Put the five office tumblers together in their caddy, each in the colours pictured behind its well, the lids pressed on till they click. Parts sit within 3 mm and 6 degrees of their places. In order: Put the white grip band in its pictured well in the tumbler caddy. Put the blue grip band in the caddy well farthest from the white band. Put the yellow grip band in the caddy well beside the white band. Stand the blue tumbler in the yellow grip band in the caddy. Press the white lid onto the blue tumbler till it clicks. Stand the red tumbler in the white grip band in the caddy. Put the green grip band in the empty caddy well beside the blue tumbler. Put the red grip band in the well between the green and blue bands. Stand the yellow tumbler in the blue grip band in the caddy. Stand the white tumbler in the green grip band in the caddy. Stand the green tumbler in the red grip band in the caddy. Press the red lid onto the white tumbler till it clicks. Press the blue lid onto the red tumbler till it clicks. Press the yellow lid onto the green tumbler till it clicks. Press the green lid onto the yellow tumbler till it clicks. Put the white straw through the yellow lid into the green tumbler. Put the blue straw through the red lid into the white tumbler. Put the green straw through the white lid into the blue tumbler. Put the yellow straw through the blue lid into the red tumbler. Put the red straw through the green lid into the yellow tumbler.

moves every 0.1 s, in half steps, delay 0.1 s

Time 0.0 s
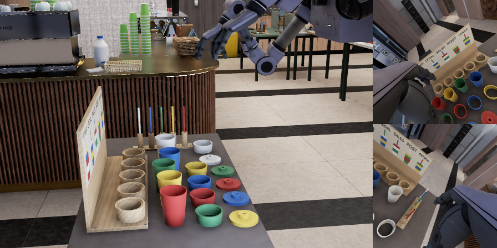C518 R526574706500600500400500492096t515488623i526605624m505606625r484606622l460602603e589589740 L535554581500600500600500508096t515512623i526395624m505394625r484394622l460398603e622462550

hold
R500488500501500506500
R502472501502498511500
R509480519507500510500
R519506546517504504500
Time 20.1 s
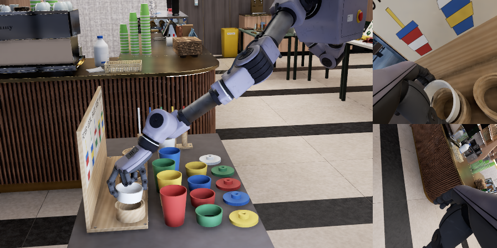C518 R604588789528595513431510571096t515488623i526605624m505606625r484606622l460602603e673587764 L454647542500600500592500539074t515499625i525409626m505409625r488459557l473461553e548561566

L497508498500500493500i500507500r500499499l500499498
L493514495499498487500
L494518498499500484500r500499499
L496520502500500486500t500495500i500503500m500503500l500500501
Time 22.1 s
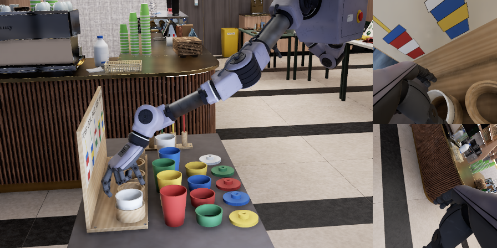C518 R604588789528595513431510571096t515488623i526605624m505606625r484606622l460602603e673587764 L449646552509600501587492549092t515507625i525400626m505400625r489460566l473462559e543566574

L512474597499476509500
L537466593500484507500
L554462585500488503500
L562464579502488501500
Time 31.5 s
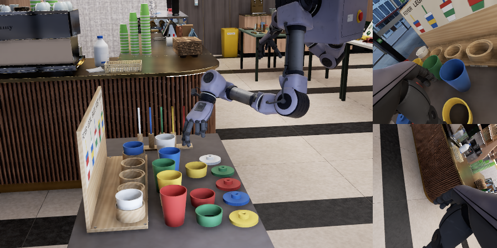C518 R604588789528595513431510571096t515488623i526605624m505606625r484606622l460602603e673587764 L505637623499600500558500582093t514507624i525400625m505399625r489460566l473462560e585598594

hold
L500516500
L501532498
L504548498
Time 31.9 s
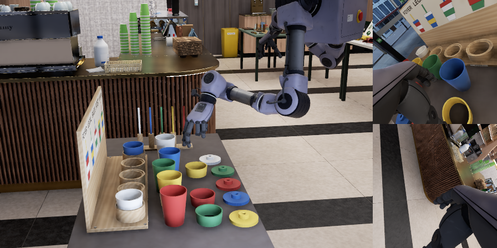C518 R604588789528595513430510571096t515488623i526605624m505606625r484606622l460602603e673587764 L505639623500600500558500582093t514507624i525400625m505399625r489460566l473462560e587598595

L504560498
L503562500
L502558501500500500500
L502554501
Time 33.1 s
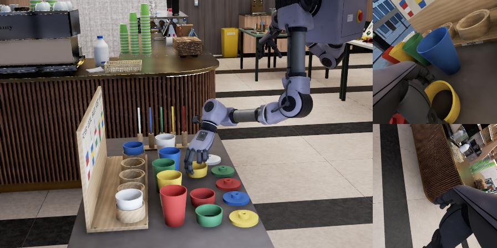C518 R604588789528595513430510571096t515488623i526605624m505606625r484606622l460602603e673587764 L506664623500600500558500582077t515500624i525408625m505409625r489460566l473462560e590601602

L500484500t500486500i500506500m500505499r500500497
L500464497i500507500m500506499r500500497l500500497
L501438496500502500500r500500497
L502414494500504500500m500506500r500500497l500500498
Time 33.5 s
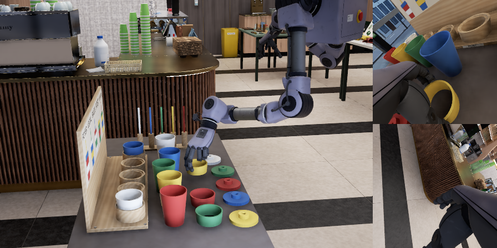C518 R604588789528595513430510571096t515488623i526605624m505606625r484606622l460602603e673587764 L506659623500600500558500582073t514497624i525409625m505408625r489460563l473462557e590600599

L498400489500506500500r500500497l500500498
L487402481
L466412466498504499500t502489501r500499497l500500498
L446426452498506499500
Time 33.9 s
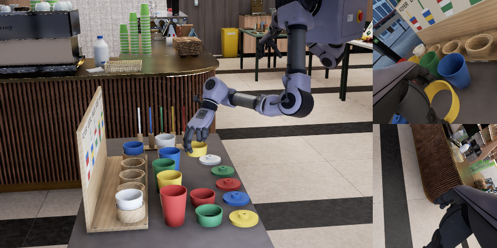C518 R604588789528595513430511571096t515488623i526605624m505606625r484606622l460602603e673587764 L505638619499600500561500580073t514497624i525409625m505408625r489460559l473462555e582593585

L433450442501506498500r500499498l500499498
L422470437501504498500
L416486435500504500500t500488500r500499499l500499498
L418494436500506500500
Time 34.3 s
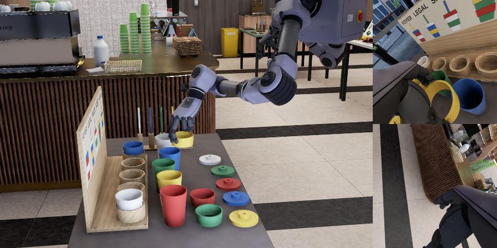C518 R604588789528595513430510571096t515488623i526605624m505606625r484606622l460602603e673587764 L489628606500600500564500577074t515497625i525409625m505408625r488459557l473461552e560568565

L418498436
L414500434499504502500
L419508435499506502500
L424516434500506500500
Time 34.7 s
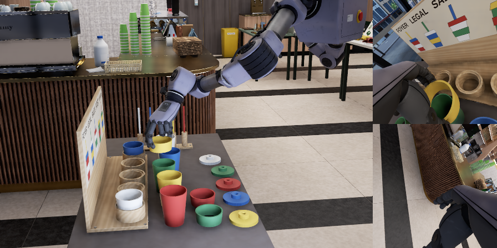C518 R604588789528595513430510571096t515488623i526605624m505606625r484606622l460602603e673587764 L470628592500600500567500575073t515497624i525409625m505408625r488458556l472461551e548554562

L430532433502504501500
L438548431500504503500
L452566436499506502500
L465572446
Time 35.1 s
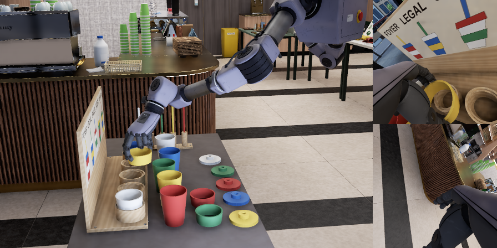C518 R604588789528595513430510571096t515488623i526605624m505606625r484606622l460602603e673587764 L456636577501600501569499572073t515497624i525409625m505408625r488458556l472461551e548566570

L479560463499504502500
L491540481
L499524492497502500500
hold
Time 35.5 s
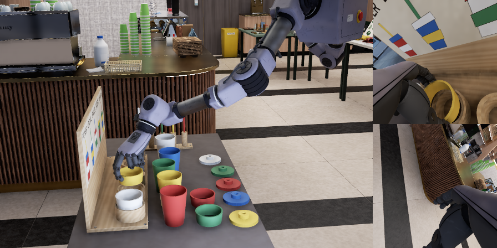C518 R604588789528595513430510571096t515488623i526605624m505606625r484606622l460602603e673587764 L452647569501600501571499571073t515497624i525409625m505408625r488458556l472461551e547573577

hold
hold
L498510499
L497522500t501492501i500504501m500504500r500499500l500499500
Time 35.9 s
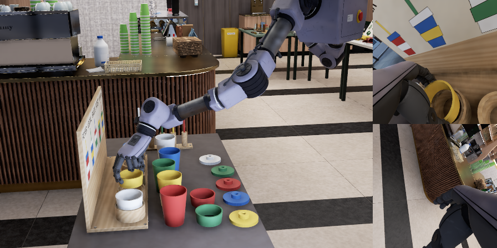C518 R604588789528595513430510571096t515488623i526605624m505606625r484606622l460602603e673587764 L452648569500600500571500570073t515497624i525409625m505408625r488458556l472461551e547574578

L499524502t500497500i500501500m500501500r500499500
L500520500t500501500i500500499m500499500r500501500l500501500
L500510500i500499500r500501500l500501500
Lm500499500
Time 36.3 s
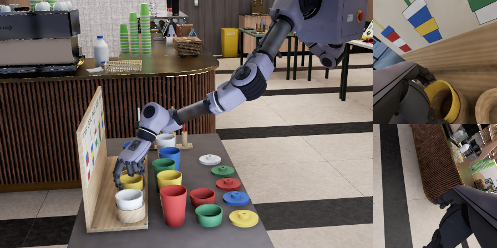C518 R604588789528595513430510571096t515488623i526605624m505606625r484606622l460602603e673587764 L451652569501600500571500570076t515499624i525408625m505407625r488458556l472461551e547577582

Lt500501500i500499500m500499500
Lt500503500i500497500m500497500
Lt500506500i501494500m500494500r500501503l500501502
Lt500507500i501493500m500493500r500501505l500501505
Lr500502506l500500506
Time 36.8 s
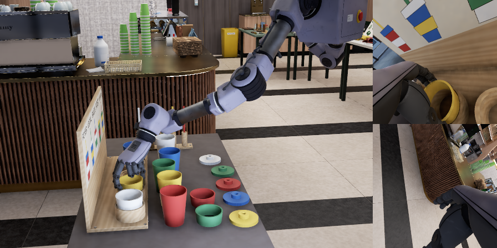C518 R604588789528595513430510571096t515488623i526605624m505606625r484606622l460602603e673587764 L451653569500600500571500570089t515505624i525401625m505401625r488459559l473462554e547577582

Lm500498500r500501506l500501505
L500488500
L499474502r500500503l500500502
L497462515500502500500
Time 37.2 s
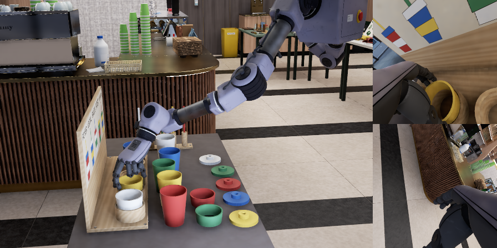C518 R604588789528595513430510571096t515488623i526605624m505606625r484606622l460602603e673587764 L451650570500600500571500570093t515507624i525399625m505399625r489460565l473463559e547575580

L497456535500504500500l500500501
L505454558500506500500
L515454575500508500500
L529460580500508500500
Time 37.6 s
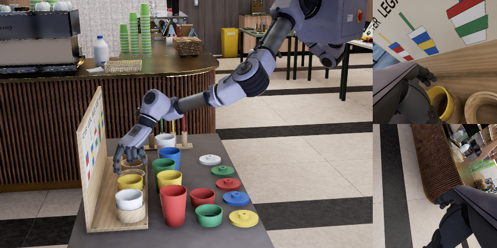C518 R604588789528595513431510571096t515488623i526605624m505606625r484606622l460602603e673587764 L453640581500600499574501567093t515507624i525399625m505399625r489460566l473463560e549572575

L541466576501508498500
L555470574501508498500
L562476571501508498500
L565482571501508498500
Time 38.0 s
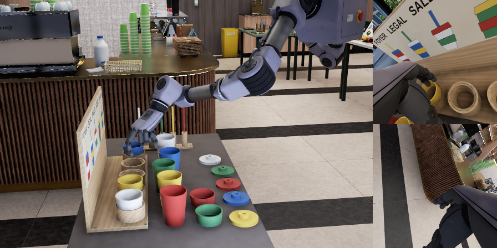C518 R604588789528595513431511571096t515488623i526605624m505606625r484606622l460602603e673587764 L464633598500600499578501563093t515507624i525399625m505399625r489460566l473463560e553570570

L565488571501508498500
L563496567501508498500
L559504562500506500500
L546506550500504500500
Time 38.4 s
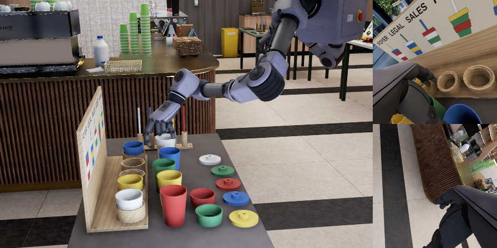C518 R604588789528595513431510571096t515488623i526605624m505606625r484606622l460602603e673587764 L478632612499600499581501558093t515507624i525399625m505399625r489460566l473463560e561578573

L528506533501504498500
L512504514
hold
hold
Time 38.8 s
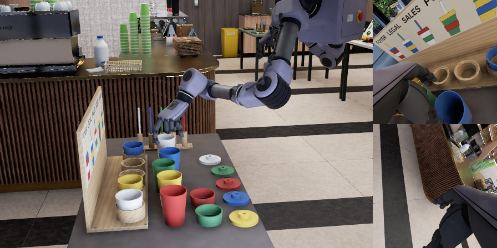C518 R604588789528595513430510571096t515488623i526605624m505606625r484606622l460602603e673587764 L482632617500600500582500557093t515507624i525399625m505399625r489460566l473463560e565583577

L500516500
L500534500
L502550501
L500556500t500498500i500503500m500502500
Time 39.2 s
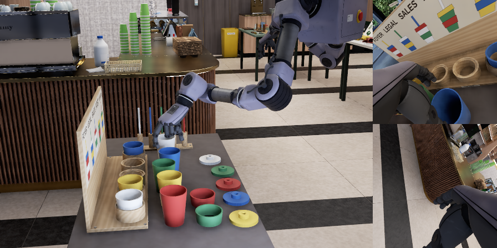C518 R604588789528595513431510571096t515488623i526605624m505606625r484606622l460602603e673587764 L482639617500600500582500557093t515507624i525399625m505399625r489460566l473463560e568587581

L500552500t500495500i499507500m500505500
L500538500t500492500i499509500m500508500
L500520500t500490500i499510500m500510500
Lt500489500i499506500m500511500
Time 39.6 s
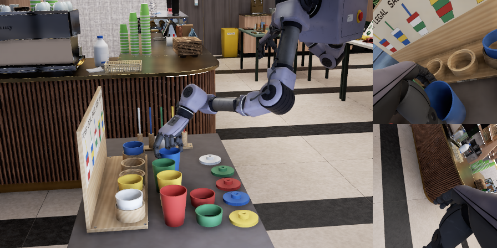C518 R604588789528595514430510571096t515488623i526605624m505606625r484606622l460602603e673587764 L482648617500600500582500557075t515499625i525409625m505407625r489460566l473463560e571591585

L500500500t500496500i499506500m500505500
Lt500498500i500502500m500501500
L500498500t501493501i500504501m500502500r500500499l500500499
L500486500t501488501i500506501m500504500r500500497l500500497
L500468500500498500500t501487500m500505499
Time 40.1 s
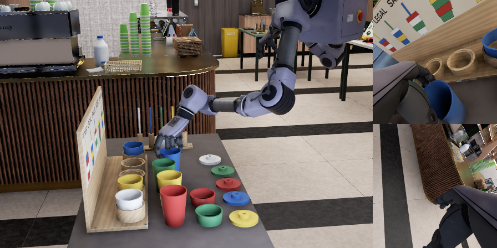C518 R604588789528595513430510571096t515488623i526605624m505606625r484606622l460602603e673587764 L482647617500600500582500557072t515497625i524411625m505410625r489460565l473463559e570590585

L498442499500490500500i499507500r500500497l500500497
L498420496500480500500r500500497l500500498
L494406491500476500500l500500498
L487406481500474500500m500505500r500500497l500500498
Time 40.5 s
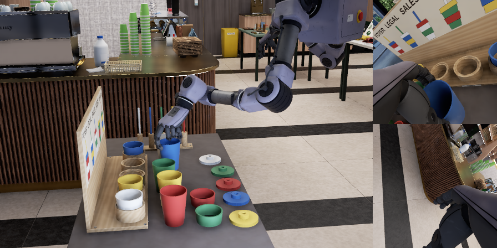C518 R604588789528595513430510571096t515488623i526605624m505606625r484606622l460602603e673587764 L482633616500600500576500565070t515496624i524411626m505410625r489460561l473463555e564584579

L473418461498474499500
L460434442498474499500r500499497l500499498
L452460426500474500500
L448484418500476500500
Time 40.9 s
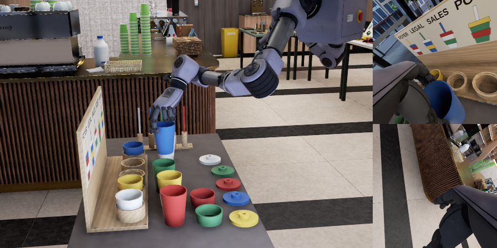C518 R604588789528595513430510571096t515488623i526605624m505606625r484606622l460602603e673587764 L475617607499600500562501579070t515496624i524411626m505410625r488460558l473462553e548561566

L448500418501476498500t500489500r500499499l500499499
L445508419500474500500
L444510416500474500500
L448512421500476500500r500499499l500499499
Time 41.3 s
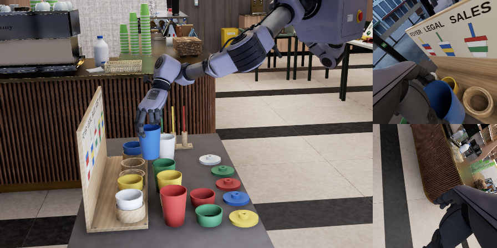C518 R604588789528595513430510571096t515488623i526605624m505606625r484606622l460602603e673587764 L463618588500600500545500589070t514496624i524411626m505410625r488458557l472461552e542553566

L450516422497476500500
L456522431497478500500
L472526450499484502500
L485522472499490502500
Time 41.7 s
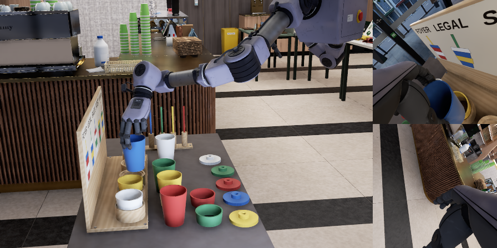C518 R604588789528595514430510571096t515488623i526605624m505606625r484606622l460602603e673587764 L453621572501600501529499596070t514496624i524411625m505410625r488458556l472460551e540563575

L494514488
hold
hold
hold
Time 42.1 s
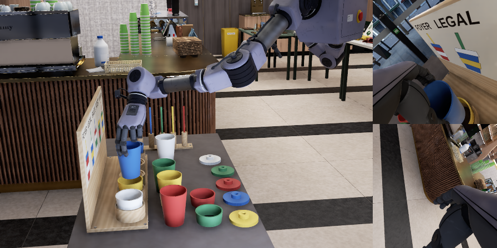C518 R604588789528595513430510571096t515488623i526605624m505606625r484606622l460602603e673587764 L451624569500600500526500596070t514496624i524411625m505410625r488458556l472460551e539565577

L498514499
L498532499
L499556502
L499572502
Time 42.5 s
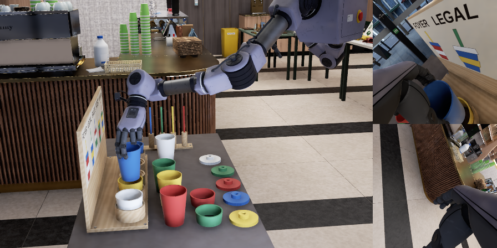C518 R604588789528595513431510571096t515488623i526605624m505606625r484606622l460602603e673587764 L451629569500600500526500596070t514496624i524411625m505410625r488458556l472460551e539570582

L499568502t502488501
L500554500t501491501i500505500m500504500
L500538500t500497500i500502500m500501500
L500526500t499500500i500499500m500499500
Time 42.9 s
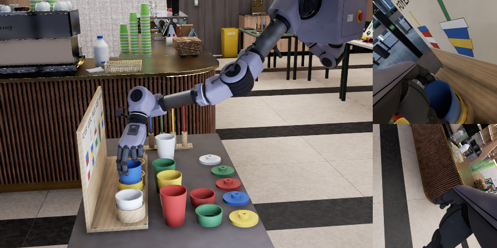C518 R604588789528595514430510571096t515488623i526605624m505606625r484606622l460602603e673587764 L451642569500600500526500596071t515497625i524411625m505410625r488458556l472460551e539576591

L500512500t500501500
Li500499500m500499500
Lt500501500i500499500m500499500
L500502500t500503500i500497500m500497500
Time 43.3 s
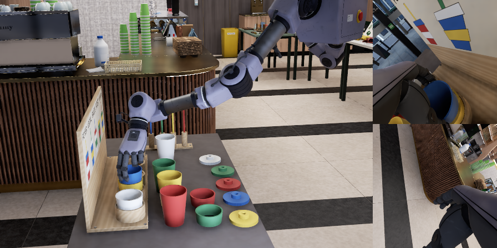C518 R604588789528595513430510571096t515488623i526605624m505606625r484606622l460602603e673587764 L451645569500600500526500596074t514499624i524410625m505409625r488458556l472460551e538577592

Lt500506500i501494500m500494500r500501503l500501502
Lt501508500i501491500m500491500r500502506l500502505
Lr500502506l501502505
L500498500r500501506l500501505
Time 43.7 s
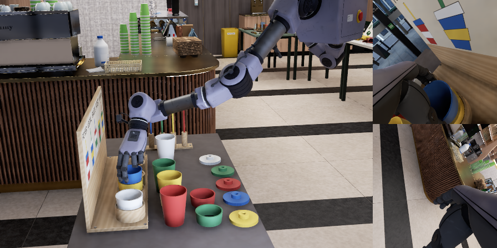C518 R604588789528595513430510571096t515488623i526605624m505606625r484606622l460602603e673587764 L451645569500600500526500596090t515506624i525401625m505401625r489459560l473462555e538577592

L500488500r500500504l500500504
L500474500i500501500m500501500r500500503l500500503
L509462509t500496500i500504500m500504500r500500502
L518454523t500492500i499507500m500508500
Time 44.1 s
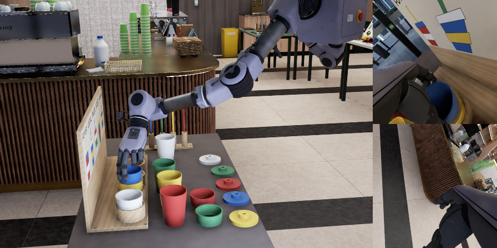C518 R604588789528595513430510571096t515488623i526605624m505606625r484606622l460602603e673587764 L451641570500600500526500596092t515507624i525400625m505400625r489460565l473462559e540575588

L538462547t500490500i499509500m500510500
L554476568t500490500i499510500m500511500
L562494579t500490500i499511500m500510500
L566504584t500489500i499511500m500510500
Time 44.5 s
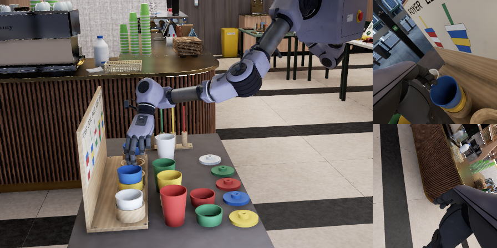C518 R604588789528595513431511571096t515488623i526605624m505606625r484606622l460602603e673587764 L460634581499600500526501596068t515495625i524412626m505412625r489460566l473462560e547575580

L564510582t500490500i499510500m500510500
L564512582t500492500i500504500m500505500
L563512584t500498500i500503500m500504500
L563512584t500498500
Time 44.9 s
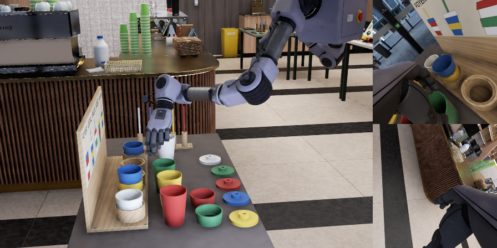C518 R604588789528595513431510571096t515488623i526605624m505606625r484606622l460602603e673587764 L474636599499600500526501596046t515484625i523422626m505422625r489460566l473462560e555585586

L564512582t500498499i500504499m500503499r500500499l500500499
L564514582t500500499i500501500m500501500r500501500l500501500
L565518581t500499500r500500501l500500501
L564522580r500500501l500500501
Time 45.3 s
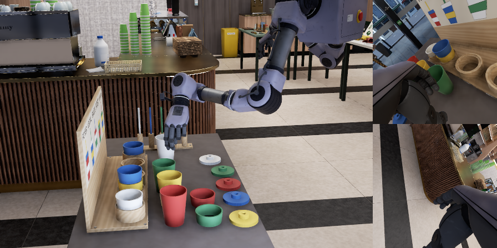C518 R604588789528595514431510571096t515488623i526605624m505606625r484606622l460602603e673587764 L489639618499600500526500596043t515483624i523425625m505425625r489460566l473463559e567597602

L565524578
L565526578
L566530576
L564534572
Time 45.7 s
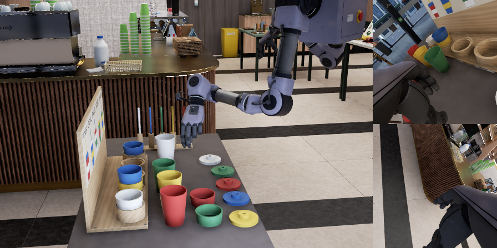C518 R604588789528595514431510571096t515488623i526605624m505606625r484606622l460602603e673587764 L503644635500600500526500596042t515482624i523424626m505424625r489460567l473463560e582604620

L564536572
L562534571
L549526555
L535520537
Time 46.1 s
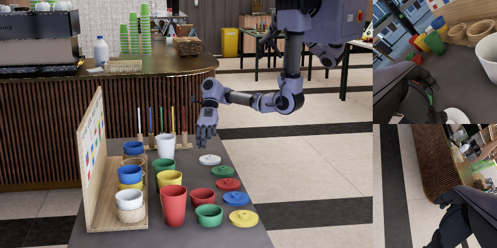C518 R604588789528595514431510571096t515488623i526605624m505606625r484606622l460602603e673587764 L517651651500600500526500596042t515482624i523424626m505424625r489460567l473463560e595604635

L517510517
hold
L500500500
hold
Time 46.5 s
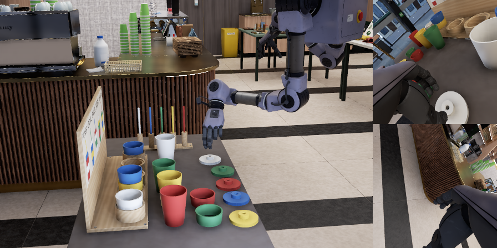C518 R604588789528595513430510571096t515488623i526605624m505606625r484606622l460602603e673587764 L520653654500600500526500596042t515482624i523424626m505424625r489460567l473463560e597604637

hold
L500510500
L500522497
L501536498
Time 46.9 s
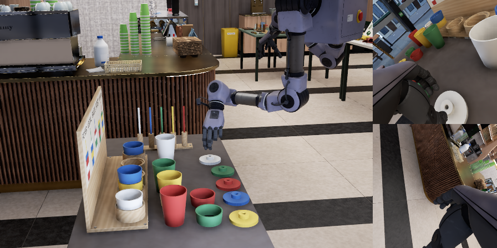C518 R604588789528595513430510571096t515488623i526605624m505606625r484606622l460602603e673587764 L520655654500600500526500596042t515482624i523424626m505424625r489460567l473463560e597604637

L501552498t500499500i500501500m500501500
L501550498t500496500i500505500m500504500
L501538498t500492500i499508500m500508500
L500520500t500490500i499510500m500510500
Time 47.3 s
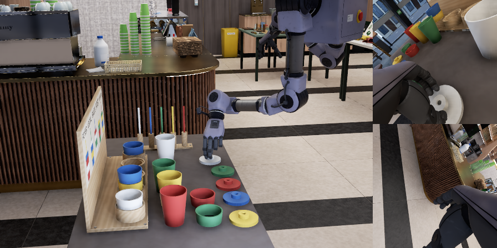C518 R604588789528595513430510571096t515488623i526605624m505606625r484606622l460602603e673587764 L520665654500600500526500596034t515478625i523429626m505429625r489460567l473463560e596604637

Lt500489500i499506500m500511500
Lt500495500i499506500m500505500
Lt501496499i500503499m500502499r500500499l500500499
L502504501t501490497i500505498m500504497r500500497l500500498
L502502501t502485496i499507498m500506497l500500497
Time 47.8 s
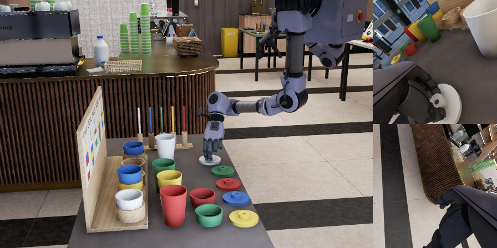C518 R604588789528595513430510571096t515488623i526605624m505606625r484606622l460602603e673587764 L520666654500600500526500596026t515475625i522434626m505434626r489460566l473463560e596604637

L502498501t502485496m500507497r500500497
L498488496t501486496r500500497l500500497
L495476489r500500497
L483468468i499508498r500500497l500500498
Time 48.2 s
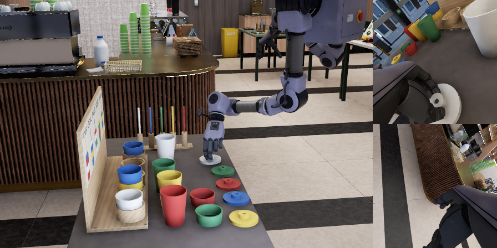C518 R604588789528595513430510571096t515488623i526605624m505606625r484606622l460602603e673587764 L520664653500600500526500596024t515474624i522434626m505434625r489460562l473463556e596604636

L472466443r500500497l500500498
L460462425
L452456419r500499497l500499498
L445454422
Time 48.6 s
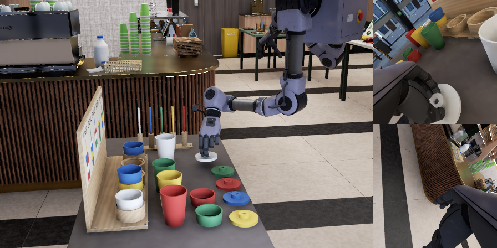C518 R604588789528595513430510571096t515488623i526605624m505606625r484606622l460602603e673587764 L513656640500600500526500596024t514474624i522435626m505434625r489460558l473462554e589604621

L445454426
L439452430r500499499l500499499
L433450432
L429450437
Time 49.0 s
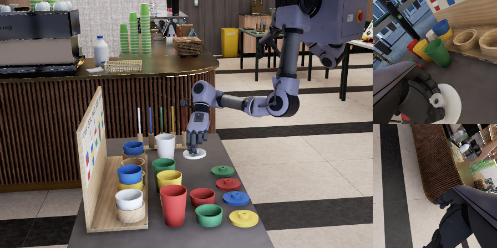C518 R604588789528595513430510571096t515488623i526605624m505606625r484606622l460602603e673587764 L500646624500600500526500596024t514474624i522435626m505434625r488458556l473461552e575600604

L427448443r500499500l500499499
L426448445
L425450447
L426454442
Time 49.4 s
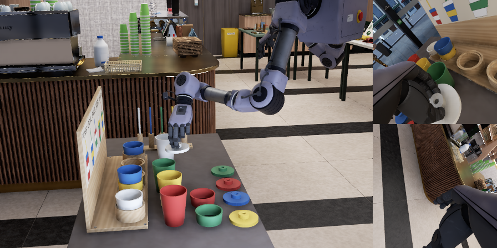C518 R604588789528595513430510571096t515488623i526605624m505606625r484606622l460602603e673587764 L484635612500600500526500596024t514474624i522435626m505434625r488457556l472460551e559589590

L425458437
L429470430
L433482425
L436494418
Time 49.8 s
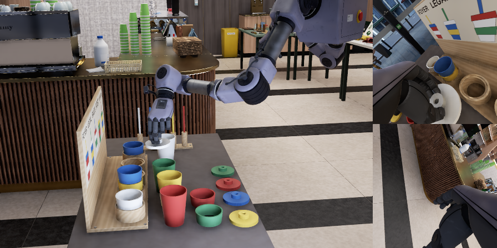C518 R604588789528595513430510571096t515488623i526605624m505606625r484606622l460602603e673587764 L468627597500600500526500596024t514474624i522435626m505434625r488457556l472460551e547576581

L441504414
L447514413
L453520415
L467520432
